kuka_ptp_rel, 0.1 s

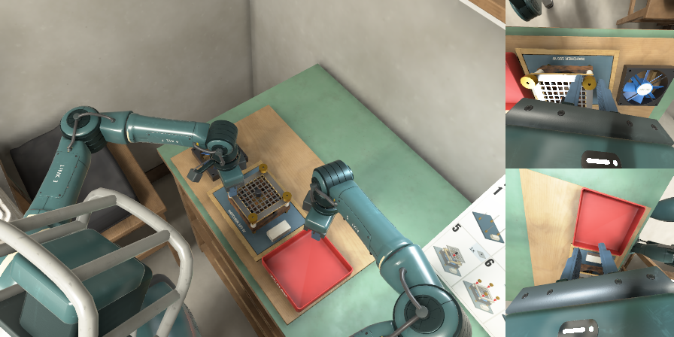R joints 126 36 -125 102 -63 73 141, 455 -173 967, -1 0 -100, -100 -4 1, 33. L joints 94 27 -94 94 -87 88 -150, 471 85 909, 0 0 -100, 61 80 0, 28. Torso joints 335. Base. Camera 39 -272 1854, 45 30 -84, 51 -86 -3

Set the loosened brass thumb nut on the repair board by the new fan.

L: PTP_REL {A1 -0.02, A2 -0.03, A3 0.07, A4 -0.10, A5 0.08, A6 0.05, A7 -1.13}
L: GRIP(19.5)
